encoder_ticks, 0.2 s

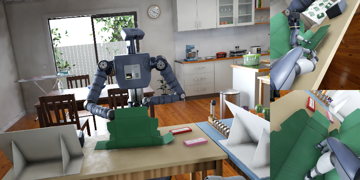R joints 34 22 -52 83 67 -63 -50, 484 -23 14, 2 1 -100, 7 100 2, 65, tips 13 -9 124, 14 97 126, 7 45 63, -10 43 56, -22 42 51. L joints -13 30 -60 126 -32 -54 46, 274 9 24, 23 -12 -96, -85 46 -26, 0, tips 33 -78 95, 28 -106 124, 6 -40 64, -10 -37 59, -22 -38 55. Torso joints 750. Base. Camera 1850 113 659, -98 -6 -21, -4 99 -9
2440,2298,1451,2990,2812,1329,1479,65,13,-9,124,14,97,126,7,45,63,-10,43,56,-22,42,51,1905,2386,1363,3486,1680,1431,2577,0,33,-78,95,28,-106,124,6,-40,64,-10,-37,59,-22,-38,55,750,0,0,2048

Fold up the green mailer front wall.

2433,2291,1446,2959,2815,1337,1457,50,15,2,127,15,91,127,7,45,63,-10,43,56,-21,42,51,1910,2380,1371,3440,1678,1467,2593,0,32,-78,95,29,-110,122,6,-40,64,-10,-37,58,-22,-38,55,749,0,0,2048
